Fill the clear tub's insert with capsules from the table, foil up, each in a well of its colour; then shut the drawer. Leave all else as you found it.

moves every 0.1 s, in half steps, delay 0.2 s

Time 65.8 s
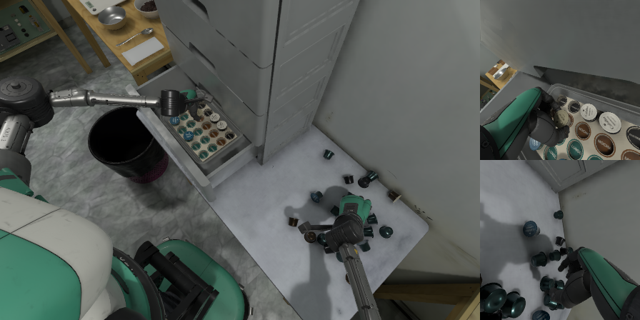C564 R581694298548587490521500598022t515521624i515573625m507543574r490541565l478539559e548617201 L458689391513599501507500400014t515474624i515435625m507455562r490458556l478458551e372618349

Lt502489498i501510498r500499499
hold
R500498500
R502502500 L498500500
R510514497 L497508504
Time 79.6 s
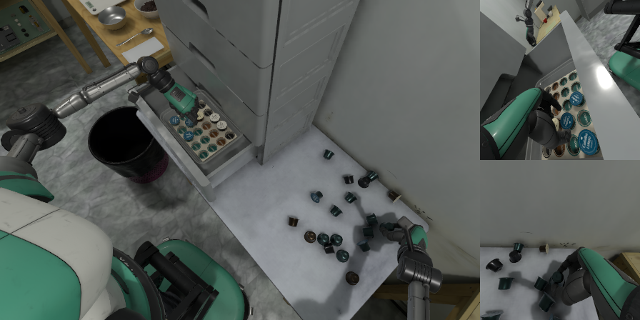C564 R602691289477588542595510530011t515529624i515567625m506544565r491541557l479540552e546619194 L450689385505600507418500557027t515482624i515424625m506456574r490461564l479461559e369635344

R414470524475496533500 L543458421511506479500r500499501
R414472526475496533500 L545454419513506478500r500499501e465488491
R413474528477496533500r500502499 L545456419513506478500
R411476528477496533500 L545458419511506477500r500500501
R411476528475496533500e505492551 L545456419511506475500
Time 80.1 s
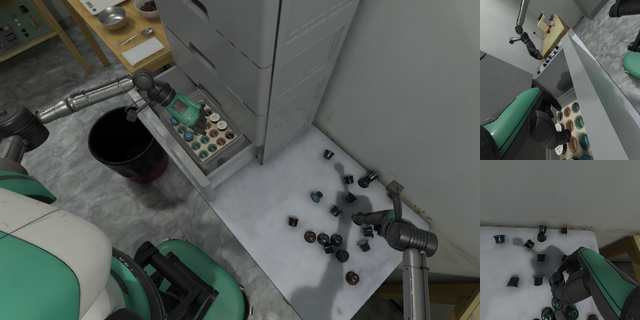C564 R579682295451584523586543527012t515529624i515567625m506545562r490542556l478541551e548616199 L462678367523596518422508562027t515482624i515424625m506456574r490460565l478461559e359633341

R411474528475496533500e504490557 L547458420513506476500
R411476528475494533500 L548462418513506478500t500503500i500497500
R409478528475494533500 L548466416511506477500t500504500i500496500
R411478528478496531500 L550468416511506477500i500497500
R412478526478498531500 L552474416513506478500
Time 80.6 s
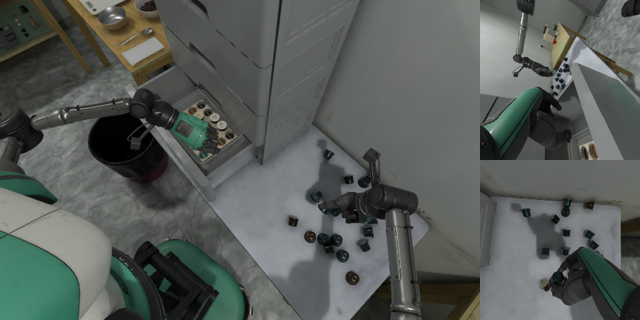C564 R555675302427568505568571518012t515529624i515567625m506545562r490543556l478541551e549614212 L475667345543586527427515567029t515483624i515423625m506456574r490460566l478461559e356633340

R410480526475496533500 L552478414513506478500
R412480526477496533500e489504565 L552484412513506478500
R412480526478496531500 L554486417513506478500
R418480525478498529500 L551490424513504480500
R425484520480498526500 L547492434511504481500
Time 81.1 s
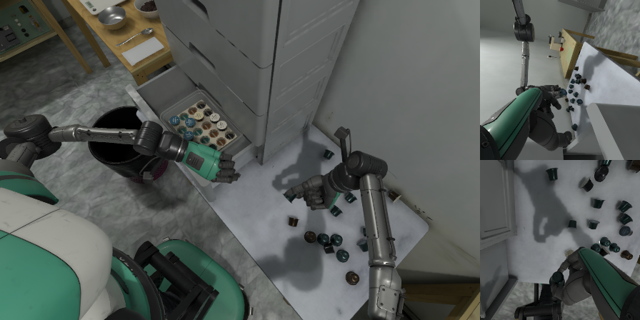C564 R531668309411544491544590502012t515529624i515567625m506545562r490543556l478541551e547616227 L490660323561572534435521573032t515486624i515421625m506456574r490460566l478461559e364641340

R439486516485498522500 L540494447508504485500
R454490512490498517500 L530496462508502489500
R475494507495498509500 L515498478
R492498503 L505498491501500496500
hold
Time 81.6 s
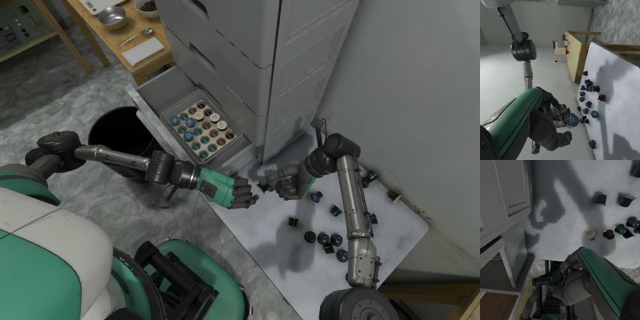C564 R514664313404523484525596490012t515529624i515567625m506545562r490543556l478541551e543619239 L501659308571560537440523577032t515486624i515421625m506456574r490460566l478461559e376653335

hold
hold
L515512510t500497500i500503500
L530524518t500495500
L533526521t500491499i500508499m500500498r500499498l501499498
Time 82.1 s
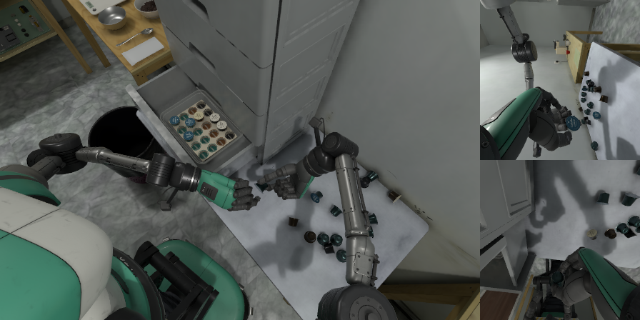C564 R513664314404523483525596489012t515529624i515567625m506545562r490543556l478541551e543619240 L502658308571559537440524577032t515486624i515421625m506456574r490460566l478461559e377654335

R500498500 L528520518t500497500i500504500m500501500r500499500l501500500
L517514510500498500500t500494500i500507500m500500501r500500501
L509508505t500491501i500510501l500500501
L504504503t500490500i500510500
Rt500507498i501493498 Lt500500499i500501499r500500499
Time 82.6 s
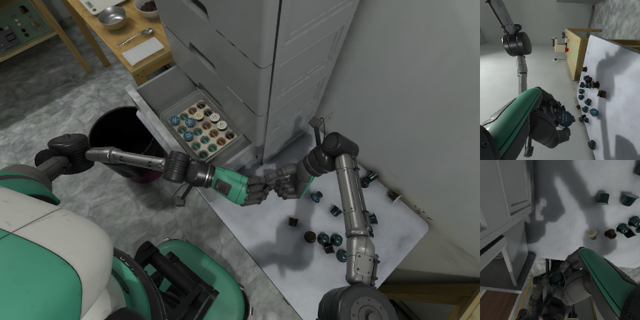C564 R513664314404523483525596490012t515529624i515567625m506545562r490543556l478541551e543619240 L509664312571560538440524576019t515477624i515430625m506457574r490460566l479461559e382655335

Rt500502500i500497500 Lt501497498i501504498m500500497r500500497l500500498
Rt500499500i500501500 Lt501494498i501506498
Rt500499500i500501500 Lt501495499i501504499m500500497r500500497l501500497
Rt500498500i500502500 Lt500497500m500500497r500500497
Rt500498500i500502500 Lm500500497r500500497l501500498
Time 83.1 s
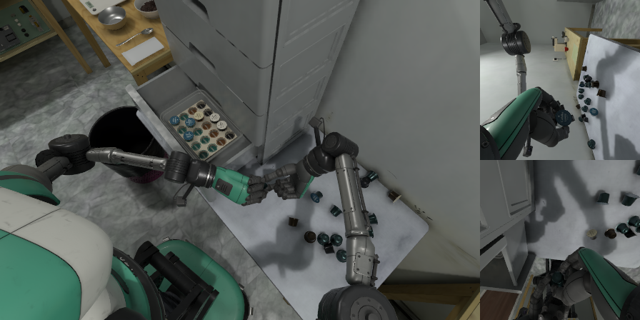C564 R513664314404523483525596490014t514527624i515568625m506545562r490543556l478541551e543619240 L509665313571560538439524576014t515474624i515433625m507456572r490460564l479461558e382655334

Rt500493500i500505500m500500502r500499501l500499501 Lm500500497l500499498
Rt500493500i500505500m500499506r500499502l501498503 Lt501496499m500500497r500499498
Rm500498507r500498506l501498505
Rt501497500m500499507r500499504
Rm500500505r500499506
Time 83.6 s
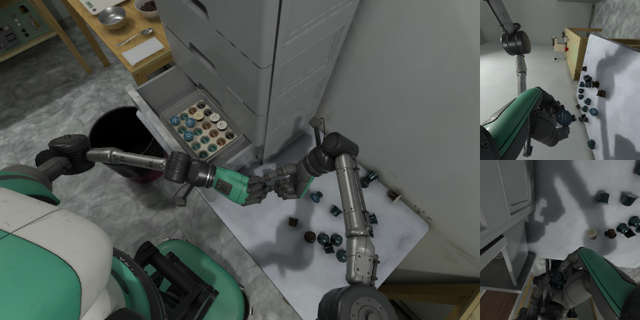C564 R513664314404523483525596490023t514520624i515574625m506544567r490542558l479540553e543619240 L509665313571560538439524576014t515474624i516433625m507456567r490459560l479460554e382655334

Ri500501500m500501504r500499505l500500502
Rr500499503
Rr500500502l500500502
Rl500500502
R506498501 L494494497
R516496502 L489490494
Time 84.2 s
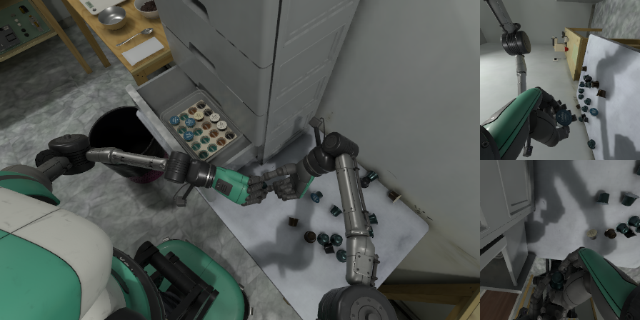C564 R513664314404523483525596490026t515519624i515575625m506544574r490540565l479539558e543619240 L509665313571560538439524576014t516474624i516433625m507456567r490459560l479460554e382655334

R528492504 L479484489
R534492505t500502500i500498500 L473478488
R529500498501496492500t500503500i501497500 L471482504491498507500
R521510491502492482500t500507499i501493499m500500498r500500498l501500499 L470490524482496516500
R518516486504488474500t500501500i500499500m500500501r499500500l500500501 L469492538475494519500t500496499
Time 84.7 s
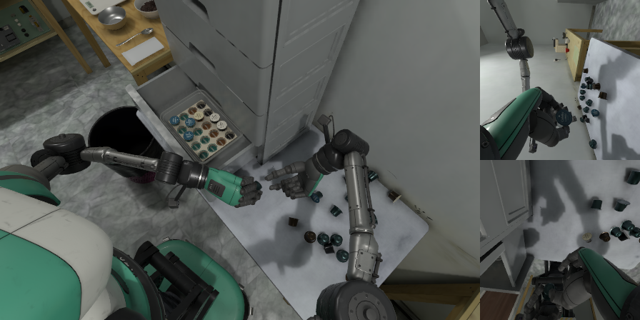C564 R520663314404523483525596490025t515519624i515575625m506544574r490540566l478539559e542618241 L504661311571560537439524576014t516474624i516433625m507456567r490459560l479460554e379655334

R518518484504486470500t500504500i500496500m500499500r500500499l501500500 L465492546471494522500t500496500
R521518483504486470500t500497501i500502501m500500501r500500501l500500501e508478487 L465492548468492524500
R521518481504484470500 L465492546470492524500
R519518480506484471500t500497500 L465494546470492524500
R519520482506486471500t500499500 L463496545468494524500
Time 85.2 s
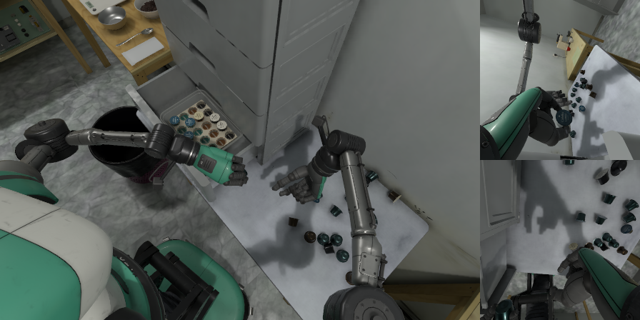C564 R525668310415546474548587497020t515522624i516571625m506543574r490540566l479539559e544615239 L495659321555580524430529565014t515474624i516433625m507456567r490459560l479460554e373645340

R519520482504486470500 L465498548469494522500
R519518482504486470500 L465500548471492522500
R517518482504484470500 L465504546470492524500
R519520482506484471500 L468510544470492524500
R519522480506486471500 L470520542470494524500
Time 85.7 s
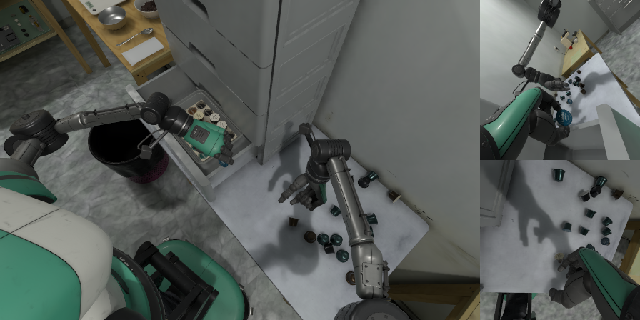C564 R530674305433566466568573507022t515521624i516573626m506543574r490540566l479539560e545612235 L486659332538592504421530553014t515474624i516433625m507456567r490459560l479460554e368639342

R517522480504486470500 L472524541471494522500
R517522480504486470500 L472530539471492522500
R519522482504486470500 L472536539470492524500
R519522480504486470500 L473538537468492524500
R517522480504484470500 L473538535471492522500
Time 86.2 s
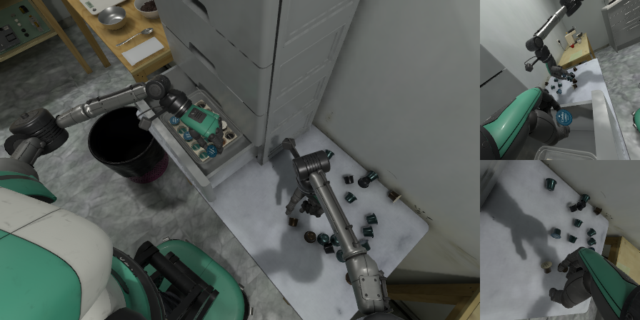C564 R537681299461584462585549522022t515521624i516573626m506543574r490540566l479539560e547610230 L476666343516596477411524538014t515474624i516433625m507456567r490459560l479460554e369639342

R517522480506484471500 L473542535471494522500r499499499
R517524480506486471500e501496490 L475542535470494524500
R517524480504486470500 L478544531470494524500t500494498i500505499l500500499
R517522480504486470500 L480546530471492522500t500493498i500506499m500500499r500499499l500499498
R513522482506486475500 L482550526473492522500t501492498i501508499m500499498r500499498
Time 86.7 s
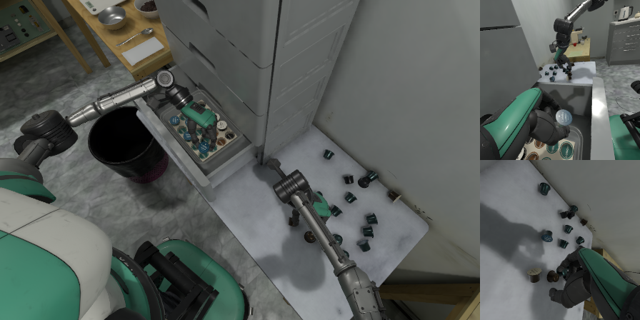C564 R543688294491592462591523535022t515521624i516573626m506543574r490540566l479539560e548610226 L468677351499587451404514526014t515474624i516433625m507456567r490458559l479460554e374641343

R512520484505488476500 L485546520477494521500t501492498i501509498m500500497r500499498l500499498
R510516487503492480500 L490538513482496516500t501491498i501510498m500499498r500499498
R507512491502494486500 L495528507486498510500t501493498i501508498m500500498
R505506495501496492500 L497516504493498507500t500494499i501507499
L498506502t500497499i501503499m500500501
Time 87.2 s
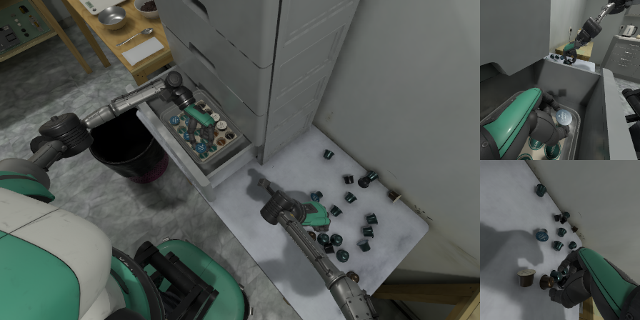C564 R547693290515593466589502545022t515521624i516573626m506543574r490540566l479539560e548611224 L464688356488572432402502519013t516473624i515434625m507455564r490457557l478458551e383643342

Lm500500502r500501501l501501501
Lm500500503r500501502l501501502
Lr500501502
hold
R500502498 L500500498
R503518492 L500508498498494500500e490500501
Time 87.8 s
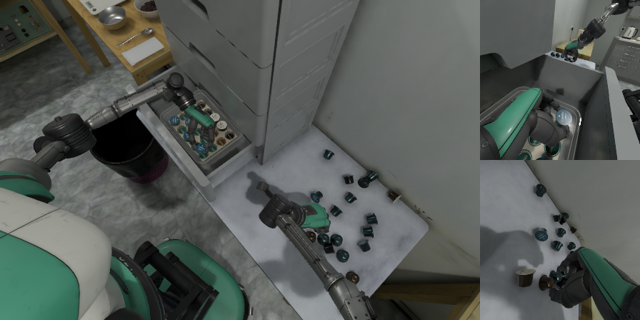C564 R548693290518592466589500546022t515521624i516573626m506543574r490540566l479539560e548612223 L463689356487571431402500518014t515474624i516433625m507455566r490458558l479459553e385644342

R506534487 L500518498498488500500
R508538485 L502516500500488500500
R508534487500498500500 L502510500500492500500
R506526489 L500512498500496500500
R503518490t500503500i499497500e500502500 L500514498t500497500i500503500
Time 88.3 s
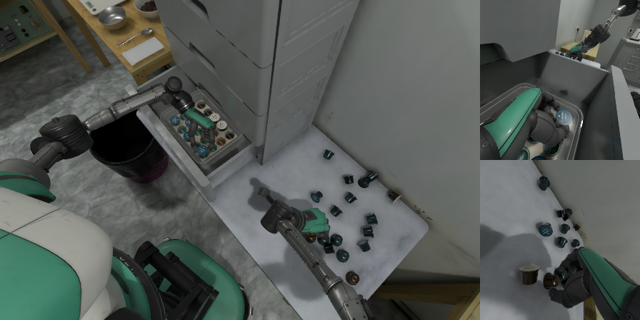C564 R549699288518592466589500546022t515521624i516573626m506543574r490540566l479539560e548614223 L464692356491570430401500512014t515474624i516433625m507455566r490458559l479459553e383645342

R501510496t500509500i500491500 L500512500t500499500i500501500
Rt500503500i500497500 L500510500t500501500i500499500
Rt501507498i501493498m500500499r500500498l500500499 L500506500t500501500
Rt500502499i500496499m500500501r500500499l501500500 Lt500502500i500498500
Rt500506499i500492499m500500499r500500499l500500499 L498500500t500503500i500497500
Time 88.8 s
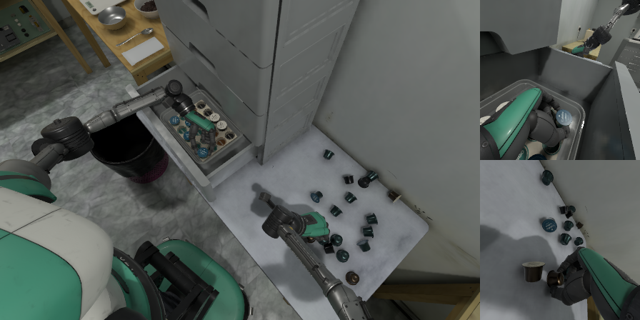C564 R550704286518592466588500547014t515526625i515567626m506543574r490540566l479539560e548615222 L464695356493570429401500511016t515474624i515432625m507455566r490458559l479459553e383646341

R500496498t500510498i501489498m500500497r500500497l501500497 L496498499t500505500i500494500m500500501r500500501l500500501
R500488498 Lt500505500m500501504r500500502l500500503
R500476500t501511498m500500497r500500497 L500494500t500504500i500496500m500501505
R500464500i501490497m500500497r500500497l501501498 L500488500m500500505r500500502l500500503
R498456502502500500500i501489497m500500497l500500498 L500480500t500502501m499500504r500500502
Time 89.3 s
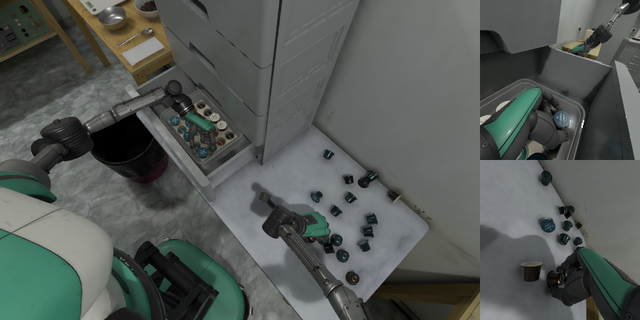C564 R550702286518592466588500547012t515527624i515565625m506544571r490540562l479539556e548615222 L464695356493570429401500511024t515479624i515426625m507456569r490458560l478459555e383646341

R485460508507498505500t501511497m500500497r500500497l500500498 L500474500r500500502l500500502
R473466517513498508500i502489497m500500497l500500498 L500470500m500500502r500500502
R462466523519496511500t501512497m500500497r500501497l500501498e502486486 L500474500496496501500r500500502
R456462528522494513500m500500497l500501498e502486484 L500480502490492503500l500501501
R453460530524494513500e502488482 L500482502485488504500r500501501
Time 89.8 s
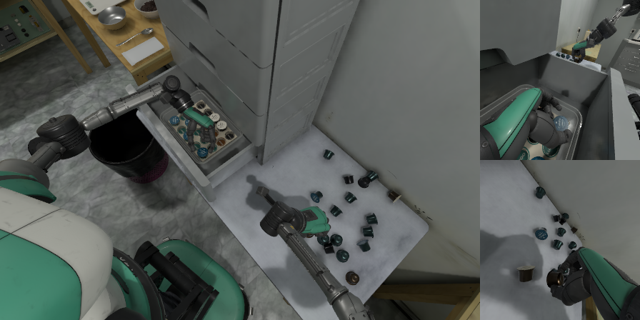C564 R546692289515595473588500548012t515527624i515565625m507544566r490540559l479540553e549612218 L464689356493570429401500510027t515482625i515424625m506456574r490458563l478459558e381644342

R454460528526494514500m500501498r499501499l500501499e500492482 L500478500483486506500r500501501l501501501
R453458530526494514500 L502472500481482505500r500501501
R451460530524494515500 L502468500477480507500r500501501
R454460528524494515500r500502499 L500466502473478508500
R453460530526494514500 L500464500471478508500
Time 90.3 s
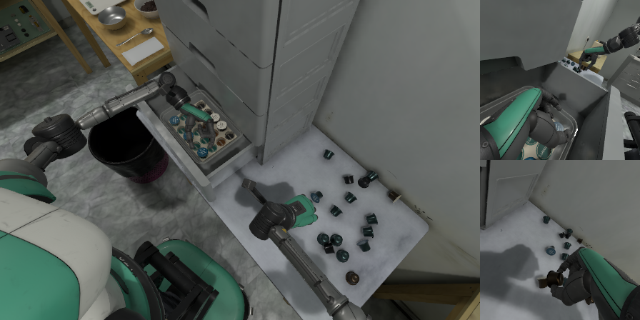C564 R533682298504600497585498553012t515527624i515565625m507545563r490542556l478541551e549609214 L464683356500559419400496497027t515482625i515424625m506456574r490459565l479461559e379644342

R453460530526494514500 L500464500473476508500
R454462528524494515500 L500462500473476508500
R454462528524494515500e500494498 L498464498473476508500
R453462530526494514500e500494502 L497466495473476508500e462490497
R451460532526494514500 L497468495473478508500
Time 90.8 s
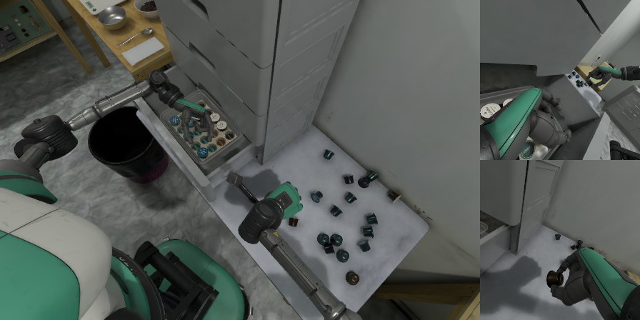C564 R520671307491598519582497557012t515527624i515565625m507545563r490543556l478541551e549609212 L465672356515537408404485478027t515482625i515424625m506456574r490460566l479461559e373643341

R453460530526494514500 L495466495473478508500t500503500i499497500
R453464530524494515500 L493466493471476508500t500504500i499496500
R453464530524494515500 L493466491471476508500i500497500
R451462530526494514500 L493468491473476508500
R451464530526494514500e500504516 L493468491473476506500
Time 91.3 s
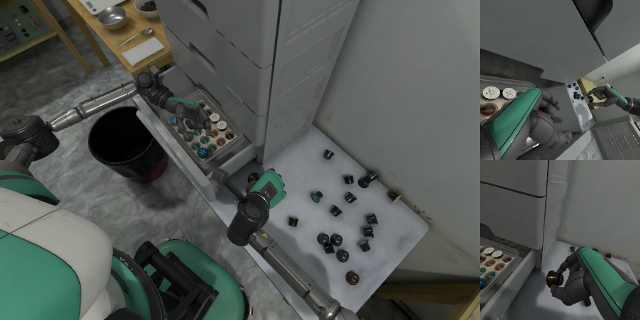C564 R507661316477588541580493560012t515527624i515565625m507545563r490543556l478541551e549609213 L465663354533515407412470464031t515485625i515421625m506456574r490460566l479461559e362641339

R453464532526494514500e499504520 L491468489473476506500
R453464532526494514500e497510524 L491468489473478508500
R453464530526494514500e497514524 L491466491473478508500
R453464530524494515500 L491468489473476508500
R453464532524494515500 L491468489473476508500
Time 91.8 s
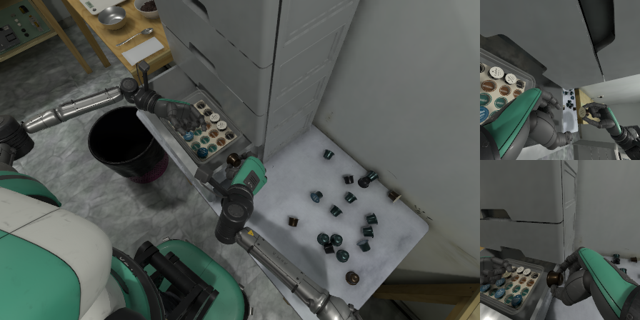C564 R494650325465573559577488562012t515527624i515565625m507545563r490543556l478541551e549611218 L463653352553496415424453455032t515486625i515421625m506456574r490460566l479461559e350635335

R453466532526494514500 L491466489473476508500e464466483
R453466532526494514500 L493466489473476506500e466468481
R455466530524494513500 L493468489473478506500e468462483
R460470527522496513500 L493470491475480507500e474458486
R464476523519496511500 L493474491477482507500e479456489
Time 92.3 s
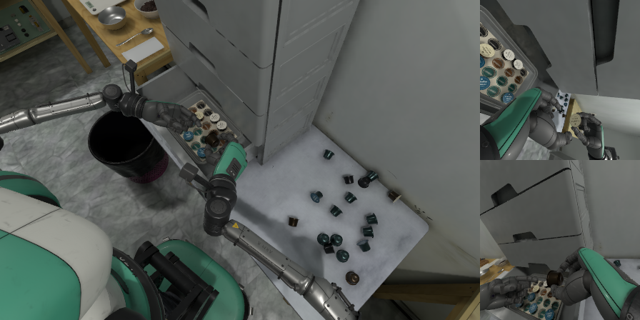C564 R481640335453553571576483563012t515527624i515565625m507545563r490543556l478541551e547616227 L462644350571481432438437453032t515486625i515421625m506456574r490460566l479461559e340626331

R473480519515496508500 L495478491481484505500e485458492
R480486513511498506500 L497484492485488504500
R487490508508500503500 L499490496
hold
L500498500500500500500
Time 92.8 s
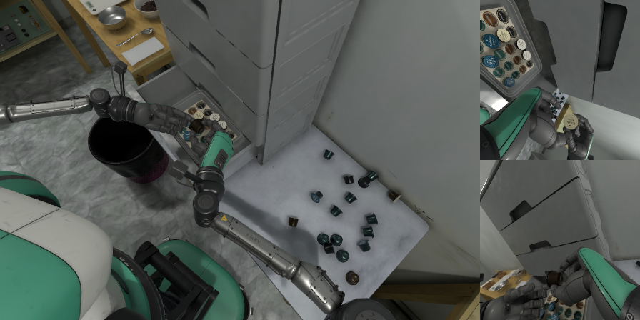C564 R473634340447539576575480563012t515527624i515565625m507545563r490543556l478541551e545621234 L461638348581474447449426457032t515486625i515421625m506456574r490460566l479461559e334614328

hold
hold
hold
L513494492t500497500i500501500
L527490481498498500500t500492499i500506500m500500499r500500499l500500499
L531486480t500497500i500502500m500501500r500500501l500501500
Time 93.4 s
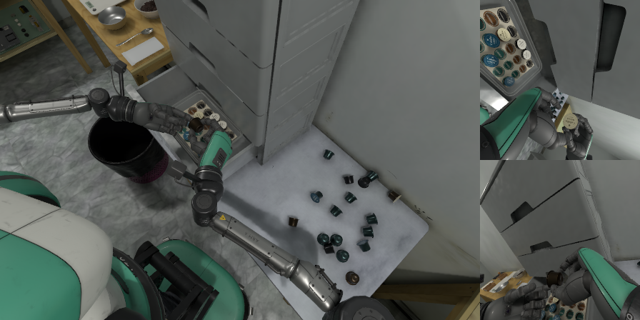C564 R473634340447538576575479562012t515527624i515565625m507545563r490543556l478541551e544622235 L461637348581474447449426457032t515486625i515421625m506456574r490460566l479461559e334613328

L527488483t500497500i500503500r500500501l500501500
L518492488500498498500t500493499i500507499m500500498r500500499l500500499
L509496491t500496500i500505500m500499500r499500500l500499500
L505498495500500500500t500493500i500508500m500500501r499500500
Rt500508498i501491498 Lt500499500i500503500r500500501
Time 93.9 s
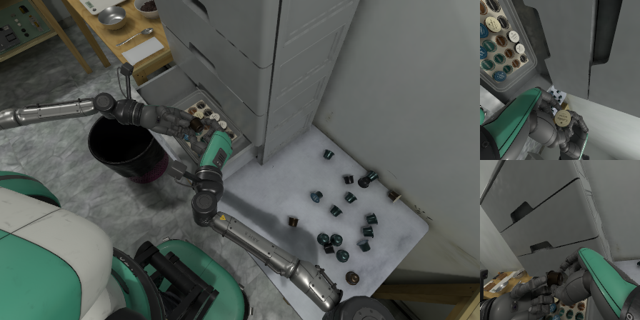C564 R473634340447538576575479562012t515527624i515565625m507545563r490543556l478541551e544622235 L468635344582473449449426457022t515479624i515427625m506457574r490460566l479461559e336620330

Rt500503499i500497499 Lt500495499i500505499m500500499r501500499
Rt500499500i500501500 Lt501492498i501508498m500500497r501500497l501500497
Rt500499500i500501500 Lt501496499i501504499m500500497r500500497
Rt500499500i500502500 Lt501496499i501505499m500500497r500500497
Rt500498500i500502500 Lt500496499m500500497r500500497l500500498
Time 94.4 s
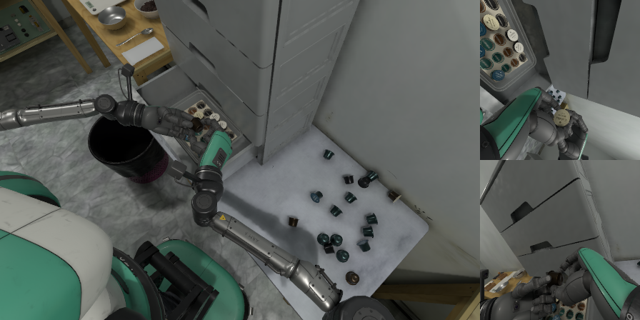C564 R473634340447538576575479562014t515526624i515566625m507545563r490543556l478541551e544622235 L469635344582473449449426457014t515473624i515432625m507457573r490460565l479461559e337620330

Rt500495500i500506500m500500502r500499501l500499501 Li500505499m500500497r500500497l500500498
Rm500499506r500499502l501498503 Lt500495499m500500497r500500497l500500498
Rr500498506l501498505 Li500506499m500500497r500499498l500499498
Rt500499500m500500506r500499504 Lm500500497
Rm500500506r500499506 Li501506499m500499498r499499498l500499498
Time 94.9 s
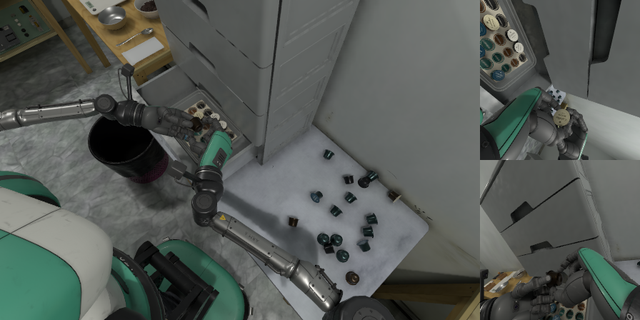C564 R473634340447538576575479562021t515522624i515572626m507544565r490542557l478540552e544622235 L469635344582473449449426457014t515473624i515432625m507457568r491460560l479460555e337620330

Rr500499505l500500502 Lt500494499m500499498
Rr500499503 Li501507499r500499498l500499499
Rr500500502l500500502 Lm500499499l500499499
L498500502t501493499r500499499
R503496494l500500502 L493502505t501492499i501508498m500500499r499499499
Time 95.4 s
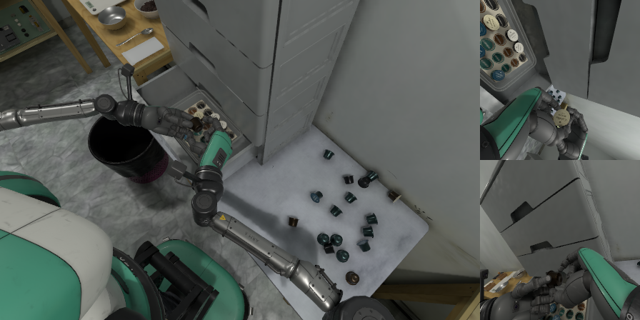C564 R473634340447538576575479562023t515520624i515573626m507544573r490540565l478539557e544622235 L469635344582473449449426457014t515473624i515433625m507456564r490459557l478459552e337620330

R508492487 L487504508r499499499
R515488478e512486471 L476506513t501491498i501509498
R522488473t500498500i500502500l501500500e513484463 L471510518502500502500
R528506474494506501500e511490467 L481518520507498509500
R533528478488514500500i500502500e505498476 L498526518514496518500
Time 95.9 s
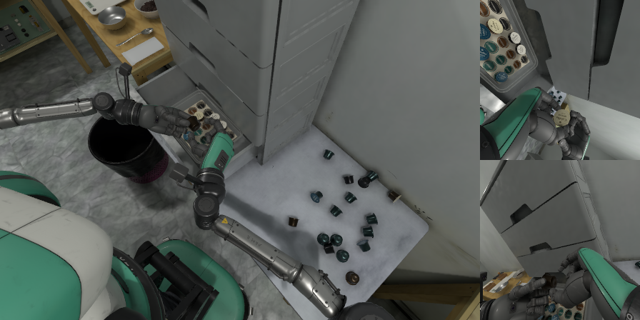C564 R475633338448538576575479562023t515520624i515573626m507544574r490540566l478539560e545621232 L466636345582473449449426457014t515473624i515433625m507455563r489458556l478458551e335617329

R541544481484518500500e503502480 L505530521521494525500
R547552480480522501500e503504480 L505534523524494528500t501490498i502510498
R550554477478524501500e502506482 L505538521524494530500i502511497
R550552475480524499500e502504484 L507536521524492530500
R548554472480524499500 L507536523524492532500
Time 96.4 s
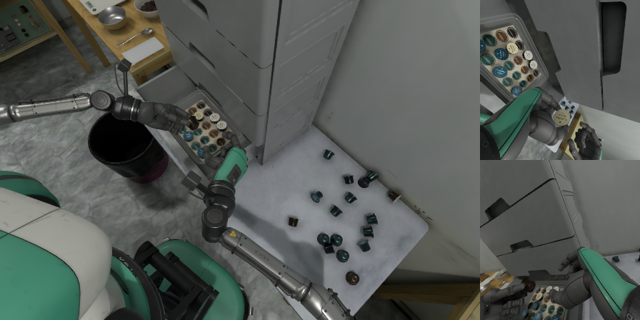C564 R485641332457546577583487554026t515519624i515575626m507544574r490540566l479539560e547620224 L464644351586495449463425445013t515472624i515433625m507455563r489458556l478458551e336616329

R550552471478524499500 L507536523524492532500
R549552468478524501500 L507538525526492530500
R549552466478524501500e500502486 L507538523526492530500
R550550462480524499500e500500486 L507538521526492530500
R548548460480524499500 L507538521526492532500
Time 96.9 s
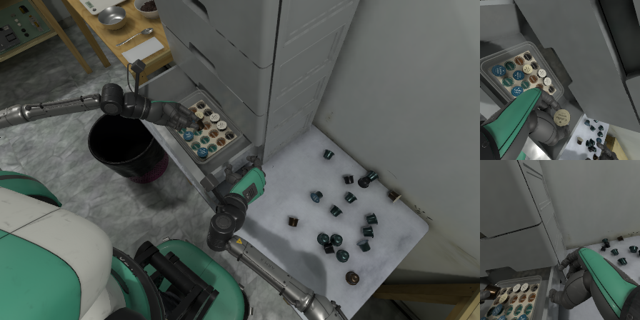C564 R499656324474561575593496536026t515519624i515575626m507544574r490540566l479539560e548622219 L466655357586529458487432428013t515473624i516434625m507455563r489458556l478458551e341622333

R548550458478524501500 L509540521524492532500
R548550460478524501500 L509538521524492530500
R548550458478524499500 L509540521526492530500
R548550458480526499500e499502490 L509542519526492532500
R548550458480526499500e501500492 L511542520524494532500
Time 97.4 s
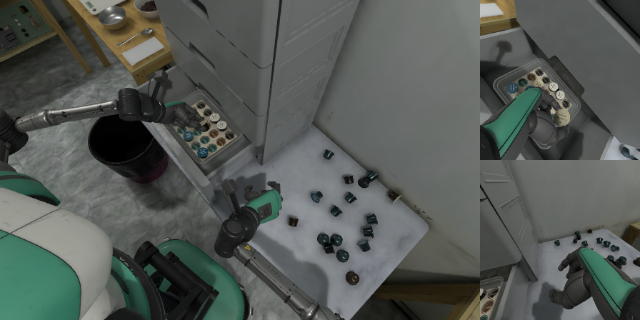C564 R511668314487573567599501517026t515519624i515575626m507544574r490540566l479539560e548623214 L467666363577557472507448415013t515473624i516434625m507455563r489458556l478458551e350631337

R548550458480524499500 L511542520524494530500
R550552458478524501500 L509544519524492530500
R548548460480524501500 L510542517524492530500
R543542464482522500500 L510542517524494530500
R537538467484518500500 L510538517520494527500
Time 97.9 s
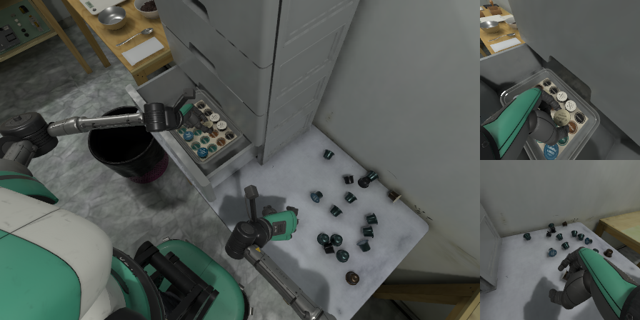C564 R526684300502586551600502492026t515519624i515575626m507544574r490540566l479539560e547625211 L469679371557582494526476407013t515473624i516434625m507455563r489458556l478458551e364640340

R530530476486514500500 L508530513517494521500
R523522481490510501500e499498504 L505522509512496516500
R512512489494506499500 L503512505507498509500
hold
R500500500
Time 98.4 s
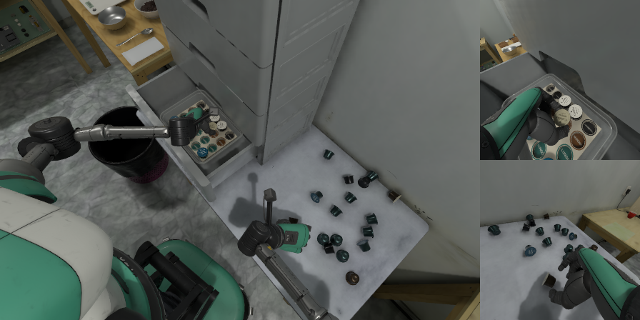C564 R536694292509592538597501476026t515519624i515575626m507544574r490540566l479539560e547626210 L471688375538592512533498406013t515473624i516434625m507455563r489458556l478458551e376645341

hold
hold
R501516506500502500500 L500512500
R504534513 L498522500500502500500
R504540517500502500500 L500520500
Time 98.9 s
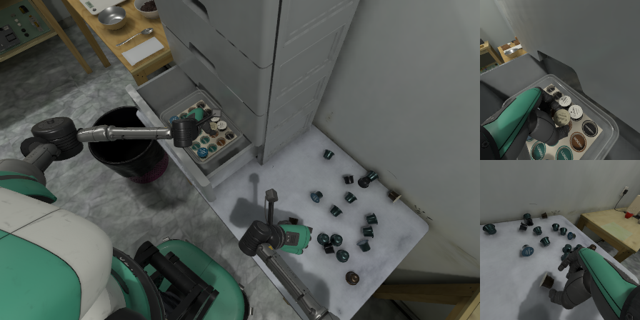C564 R536695292510592537597500475026t515519624i515575626m507544574r490540566l479539560e547626210 L471689376536592513534500406013t515473624i516434625m507455563r489458556l478458551e377645341

R504534515500502500500 L500512500
R503526510500502500500 L500510498
R503518506t500503500i500497500 L498512498t501492498i500507498e502498500
R502508502t500509500i500491500 L498512500t500497500i500502500
Rt500512500i500487500 L500510500t500501500i501500500
